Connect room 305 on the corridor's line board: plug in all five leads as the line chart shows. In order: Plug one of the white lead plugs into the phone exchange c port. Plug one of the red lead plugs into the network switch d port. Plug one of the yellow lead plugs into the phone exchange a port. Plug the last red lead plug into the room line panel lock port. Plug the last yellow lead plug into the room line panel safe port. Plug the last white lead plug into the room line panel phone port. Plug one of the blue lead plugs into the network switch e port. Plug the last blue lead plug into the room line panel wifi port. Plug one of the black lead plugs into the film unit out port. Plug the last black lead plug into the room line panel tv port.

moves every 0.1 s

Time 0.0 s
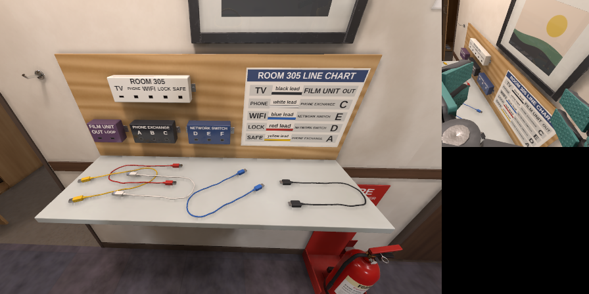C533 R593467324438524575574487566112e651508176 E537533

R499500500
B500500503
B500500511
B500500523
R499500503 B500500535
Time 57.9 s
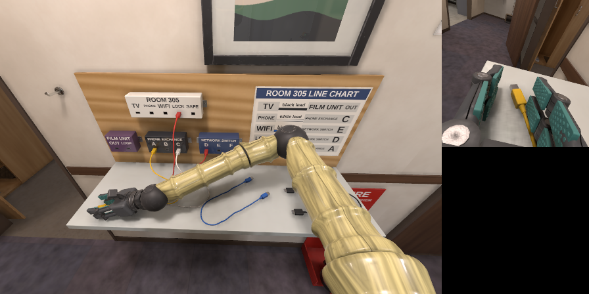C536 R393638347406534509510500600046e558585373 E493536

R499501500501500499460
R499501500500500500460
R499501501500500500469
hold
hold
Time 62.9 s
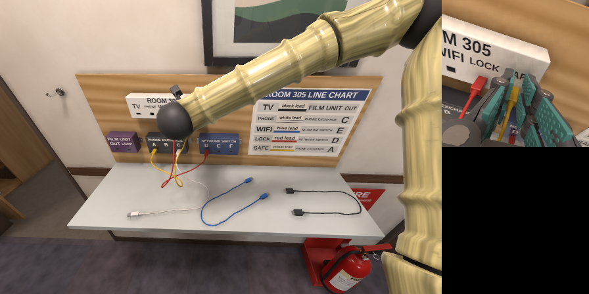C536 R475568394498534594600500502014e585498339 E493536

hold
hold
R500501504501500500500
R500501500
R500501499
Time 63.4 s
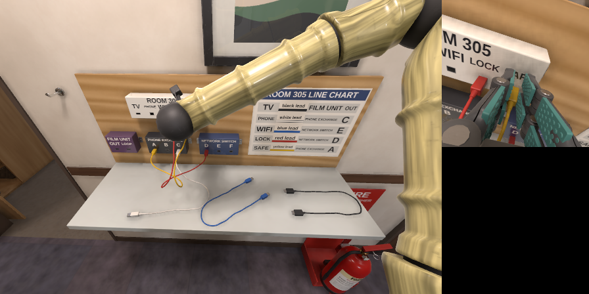C536 R475568394498534594600500502014e585497338 E493536

R500501499500500500500
hold
hold
R500500499499500500513
hold
hold
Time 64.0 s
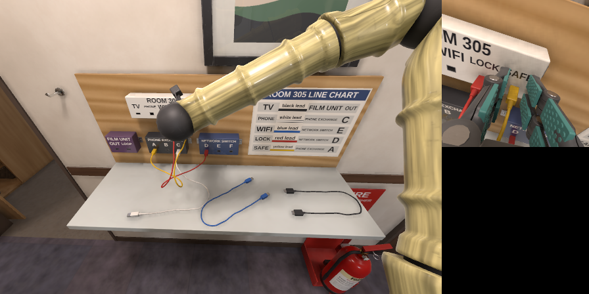C536 R475568393498534594600500502027e585497338 E493536

R500500500
R498494495
R496484486500499500500
R487480475498495500500
R476486464496489499500
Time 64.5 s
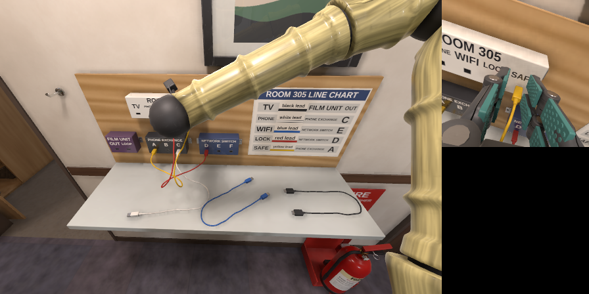C536 R471562386493536593600500507027e586494335 E493536

R468494459494485499500
R465502459494483499500
R464506461494481498500
R465510462493481498500
R467514465493481497500
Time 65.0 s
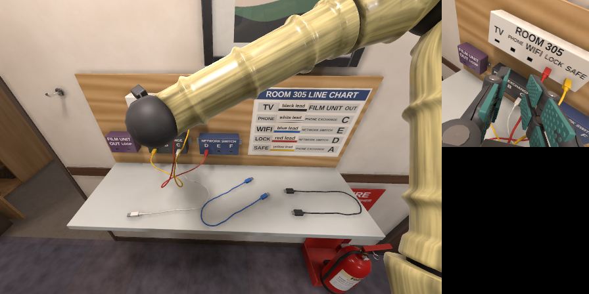C536 R453564364466547582592500538027e583493334 E493536

R468518468494481497500
R470521471494481497538
R472524473494481497500
R475528476494481496500
R477532479494480495500
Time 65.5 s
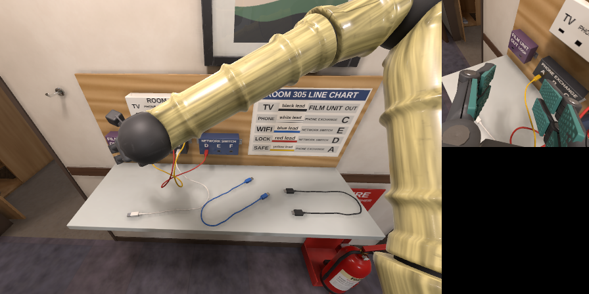C536 R438577350446558561574499567065e578498341 E493536

R478537482495480495500
R480541486495481495500
R482545489496481495500
R485548492496481495500
R488552495496482495500
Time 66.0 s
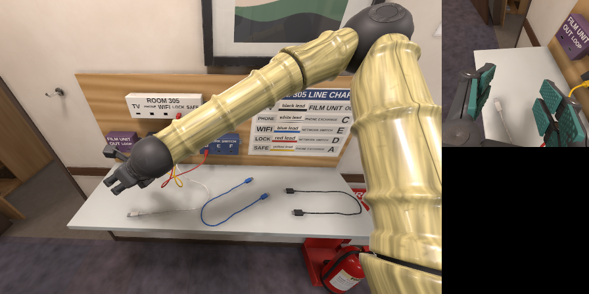C536 R428600343435567535547500588065e572510351 E493536

R490554498497482495500
R492552499498484495500
R495546500498488496500
R497535500499492497500
R498525500500495498500
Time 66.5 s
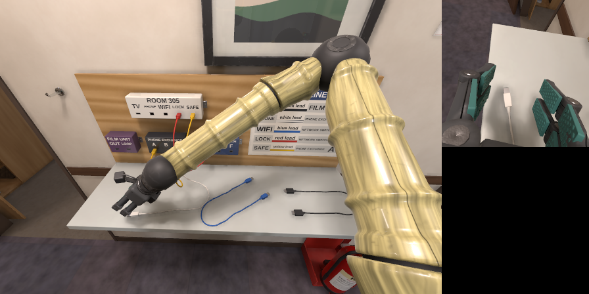C536 R425623342434573518526500597065e565522359 E493536

R499515500
hold
hold
hold
hold
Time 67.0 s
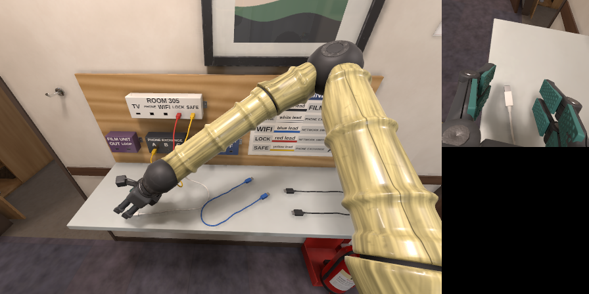C536 R425626343434573517525500597065e564525360 E493536

R500503500501500505476
R501506499502499510500
R502510500503499514500e530564520
R502511499504500517500e530570517
R501512498504500518500e528573513
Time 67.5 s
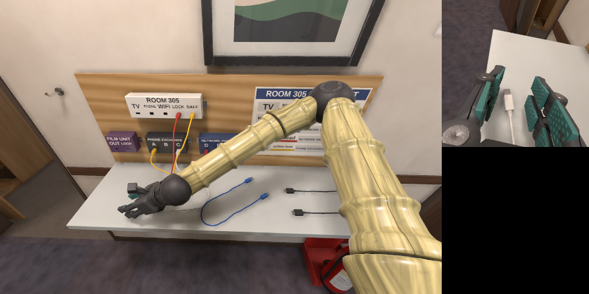C536 R425630342420556520524500597041e575548367 E493536

R501511498504499517500e529574509
R502510499504499515500e526572504
R502511499503500513500e521566500
R500512499502500509500
R500514499501500506500
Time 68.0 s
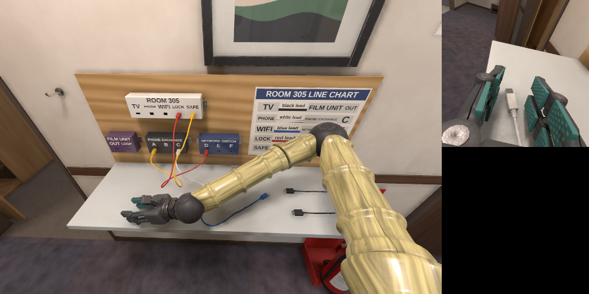C536 R425635342410537522523500597041e586580370 E493536

R500513499
R500511500500500502500
R500506500
R500505500
R500505500500500499500
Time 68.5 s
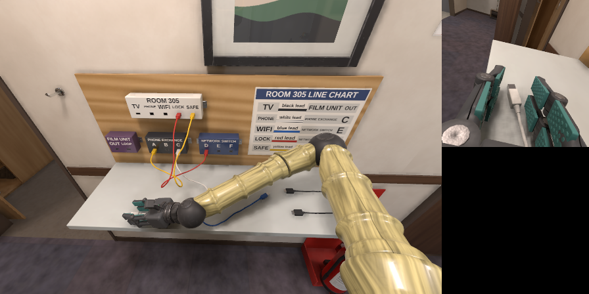C536 R425639341408533522523501597041e588590369 E493536

hold
hold
R499503500
R499501500500500499490
R499501500500500499490
R499501500500500499490
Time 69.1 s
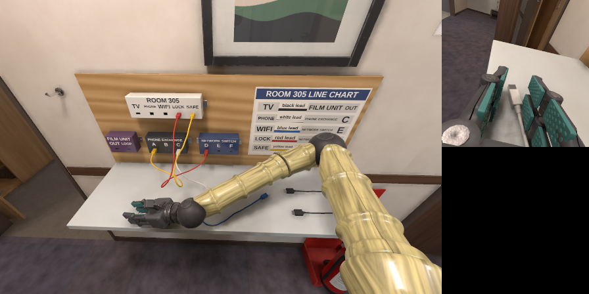C536 R425638341408534522523501597032e588589369 E493536

R500501501500500499467
hold
hold
R500499500
R500488501500501499500
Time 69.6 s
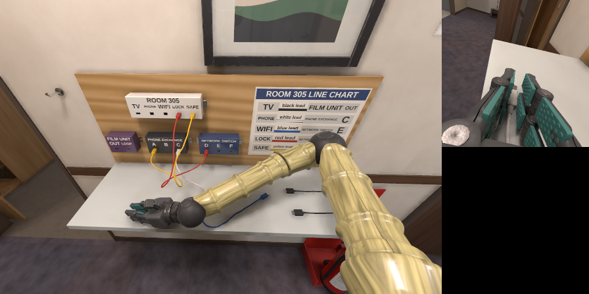C536 R426638341408534521523501597014e588588369 E493536

R500474502500503498500
R500464506499507495500
R500461510498511492500
R500466512497514491500
R501471513496516491500
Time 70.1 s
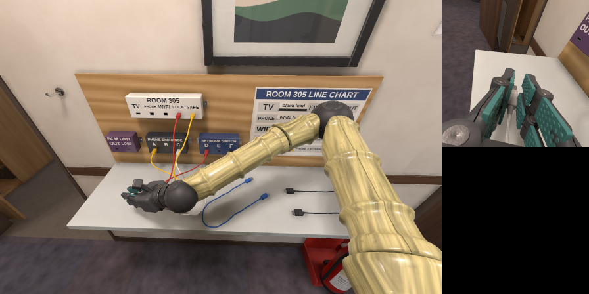C536 R426622346416543534537500593014e582562369 E493536

R502473515496517492500
R502473516496517492500
R502472516496518493500
R503471517496519495500
R503472517497519497500e482464490
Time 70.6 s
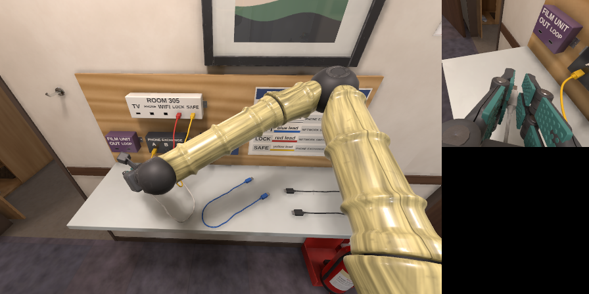C536 R428607354437556553565501576014e572539365 E493536

R504471518498519498500e483466489
R504470517499519498500e483472490
R505470517500519499500
R505471516502519501500
R505471516503519502500
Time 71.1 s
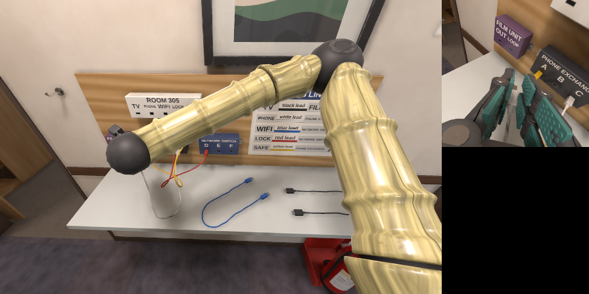C536 R431590364461557572588501547014e564524360 E493536

R504472515505518502500
R504472515506518502500
R504473514507518502500
R504473513508518502500
R504475513509517501500
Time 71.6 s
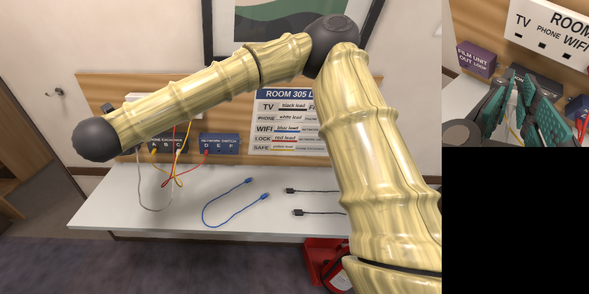C536 R433575372485547587599501517014e554514355 E493536

R503478512510515501500
R503485514509513501500
R503492517508511500500
R501501516505507500500
R500506513503504500500
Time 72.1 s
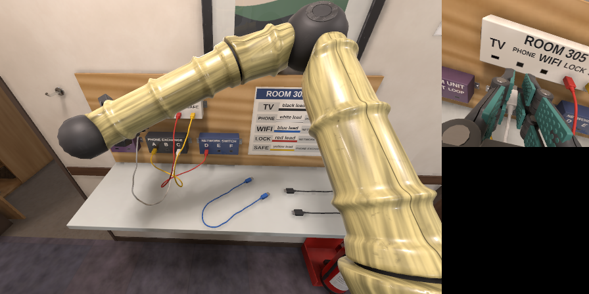C536 R434570380502535594600500498014e544509352 E493536

R500506507
R500502502500500500500
hold
hold
hold
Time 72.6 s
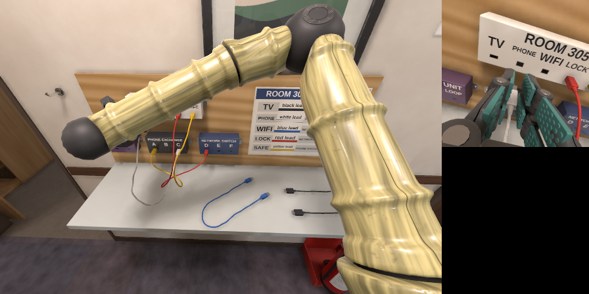C536 R434571382503534594600500497014e544510352 E493536

hold
hold
R501496508500501500500
R502493516500502500500
R502492519
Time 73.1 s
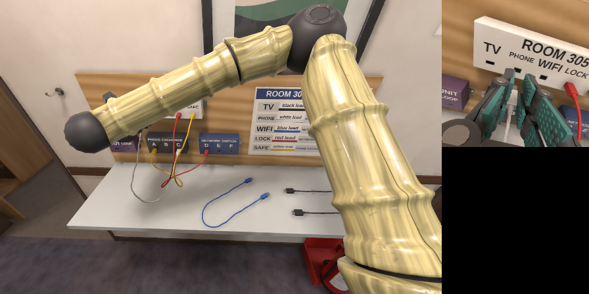C536 R435570386505534594600500495014e544510352 E493536

R502492518500501500500
R501494515500501500500
R501497511500501500500
R501499509
R500499508
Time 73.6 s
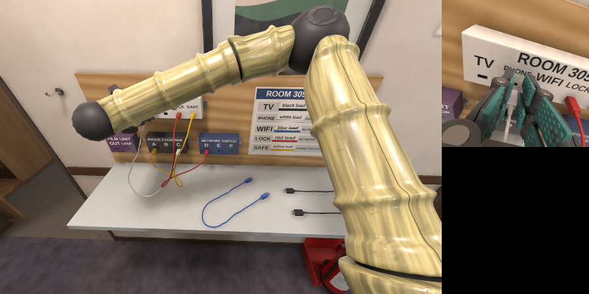C536 R436568393506535594600500494014e546511353 E493536

R500499508
R500500508
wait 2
R500500502
hold
R500500503501500500500
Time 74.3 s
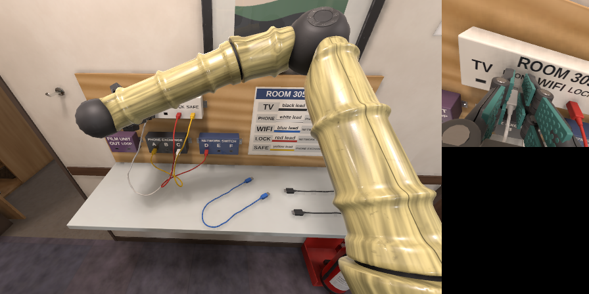C536 R435567395506535594600500494014e547511353 E493536

R500500506503500500500
R501500510505500500500
R501500511507500500500
R501500510507500500500
R501500508505501500500
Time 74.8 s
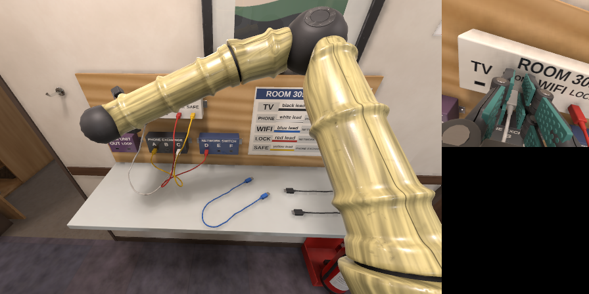C536 R436568397505528596600500494014e546511353 E493536

R501499508503501500500
R501499504
R501499500501500500500
R501499499500501500500
R501499498500501500500
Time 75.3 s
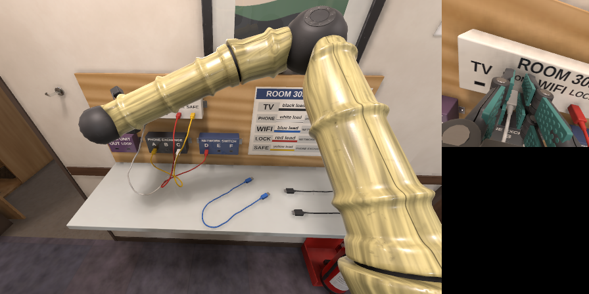C536 R436568396506528596600500494014e545511353 E493536

hold
hold
R501499499500501500513
hold
hold
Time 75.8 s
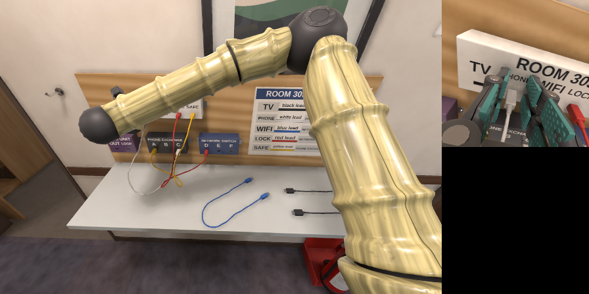C536 R436568396506528596600500493027e545511353 E493536

R499500499
R501494495
R505484488499501499500
R516479480495502498500
R530482474490505496500e523482489
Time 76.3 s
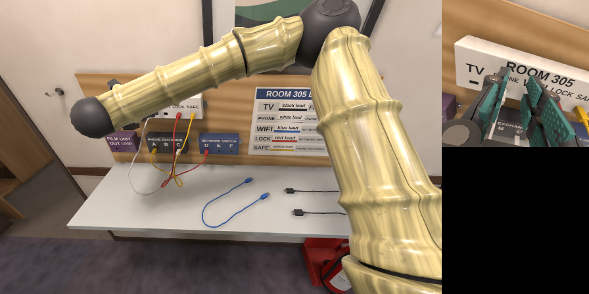C536 R441561390509533594600498491027e548507351 E493536

R541487472487506495500e528470479
R546491472485507495500e530462470
R547494473484508496500e532467471
R548498475484508496500e535479479
R550505479485508498538e536488484
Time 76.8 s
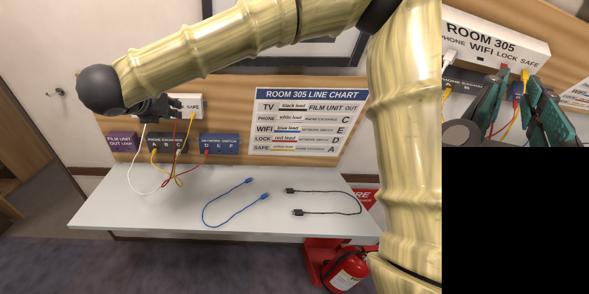C536 R465558376523555581597486481027e565492338 E493536

R550512484487509499500e536494489
R547521490489511501500e529492486
R543531497492512502500e523497491
R539537502495512503500
R536540507497512504500
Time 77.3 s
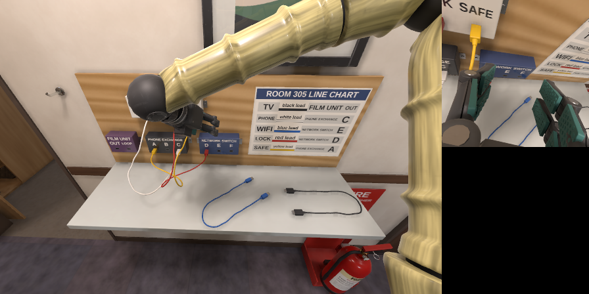C536 R489573373535566566593487465065e581491334 E493536

R535542509499512504500
R534542508499512504500
R533541507499512504500
R534541507500512504500e517523514
R534541507500512504500e518525513
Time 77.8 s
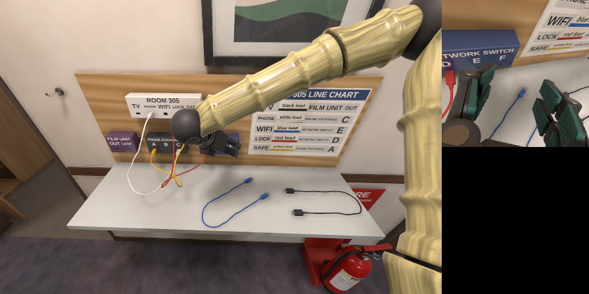C536 R506593377543569558584493447065e591502340 E493536

R533541507500512504500e518525512
R532541507500512503500e518525511
R532541507500511503500
R529540506500510503500
R523535504501508503500
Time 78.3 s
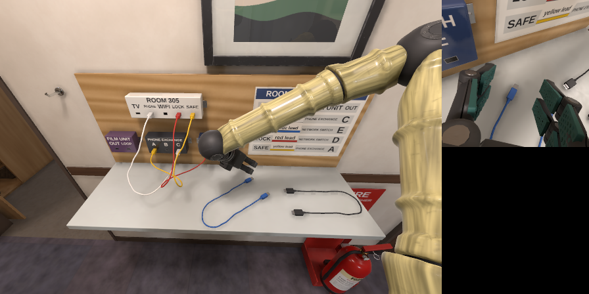C536 R523616381549572548571498430065e600516346 E493536

R515528503501506502500
R508521501500503501500
R503512500
R501505500
hold
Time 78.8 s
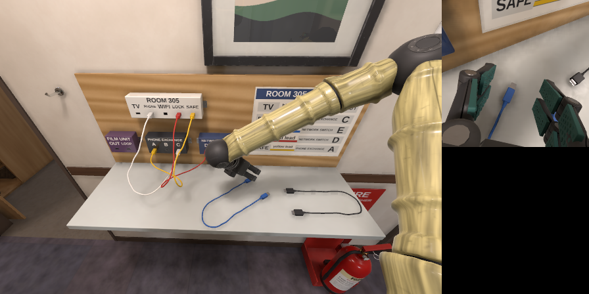C536 R528626382551573546567500426065e602521349 E493536

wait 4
R499499499
hold
hold
hold
R500502500503500497472
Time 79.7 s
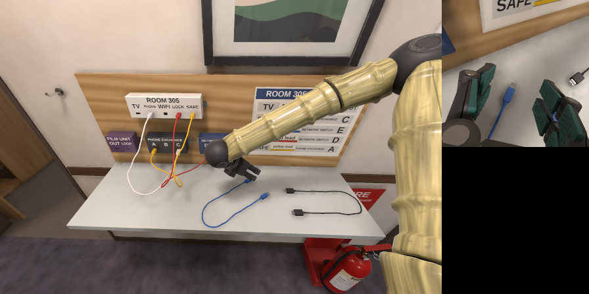C536 R528626382551573546567500426065e602521349 E493536

R500505500507499493500
R500508500510498490500
R500510500512498488500
R501510499513498487500
R500510499512498487500
